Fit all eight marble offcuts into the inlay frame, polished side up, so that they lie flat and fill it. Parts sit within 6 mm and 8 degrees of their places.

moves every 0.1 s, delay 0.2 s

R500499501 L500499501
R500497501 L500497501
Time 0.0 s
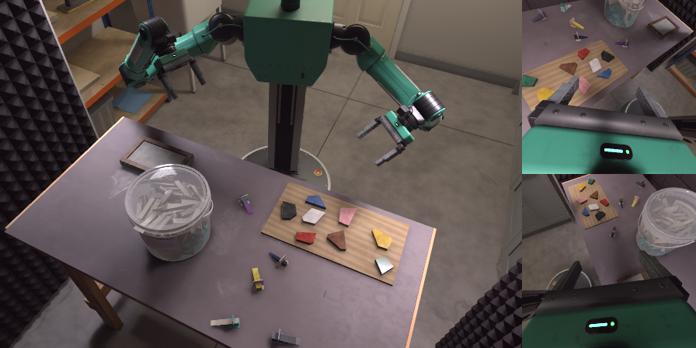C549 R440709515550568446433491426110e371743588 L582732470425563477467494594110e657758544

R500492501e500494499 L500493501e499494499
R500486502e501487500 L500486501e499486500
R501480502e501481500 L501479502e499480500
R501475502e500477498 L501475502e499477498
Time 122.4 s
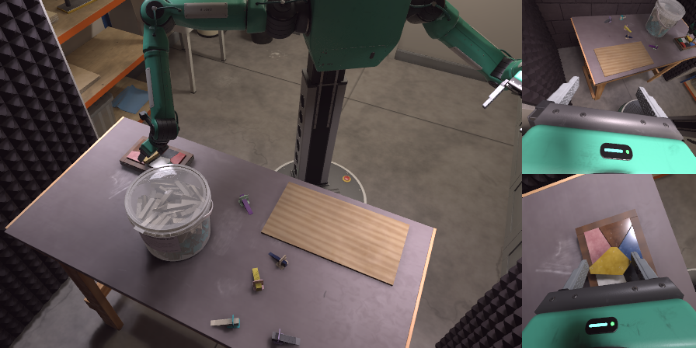C549 R393774508453582531555499584081e414668561 L670695466435563456440494580110e720721559

hold
hold
R503499501
hold
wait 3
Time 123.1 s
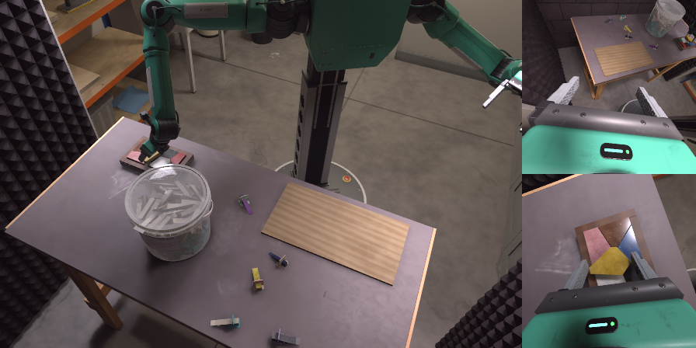C549 R394774508453582531555499584081e414668561 L670695466435563456440494580110e720721559

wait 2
R500499501
R500501502499500501500
R500504503
R500504502499500501500
R500504501
R501504502
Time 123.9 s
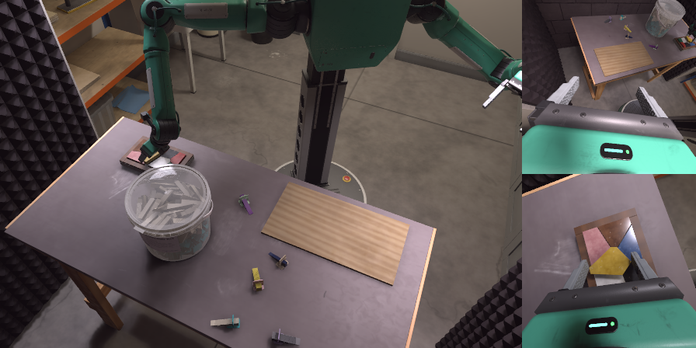C549 R393775508452582531555501584081e414668560 L670695466435563456440494580110e720721559

R501504502
R501503502
R501502502
hold
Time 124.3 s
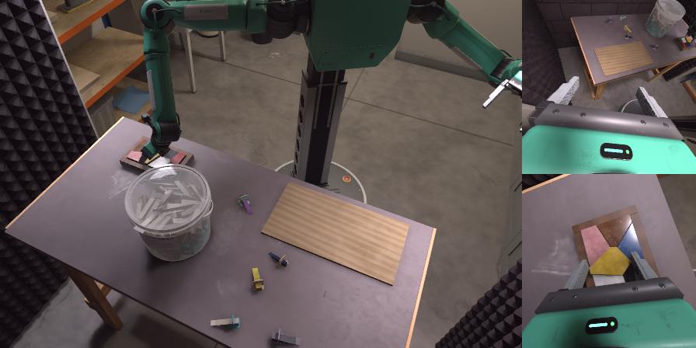C549 R393778508452582530555501584081e414669559 L670695466435563456440494580110e720721559

hold
R500499501500500500510
R500499501500500500506
hold
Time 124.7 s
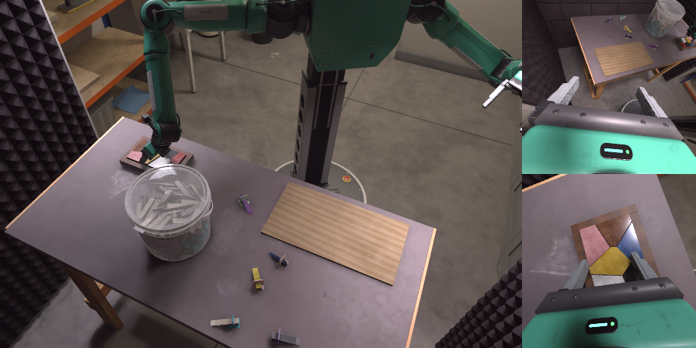C549 R393778508452582531555501584091e414669559 L670695466435563456440494580110e720721559

hold
hold
hold
R501490501
R501479501
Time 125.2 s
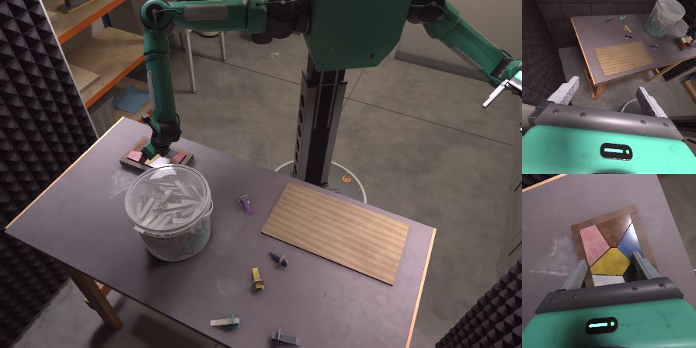C549 R393778508452582531555501584087e414669559 L670695466435563456440494580110e720721559

R503467503e499494523
R507459504500500500523
R517453510
R529454516
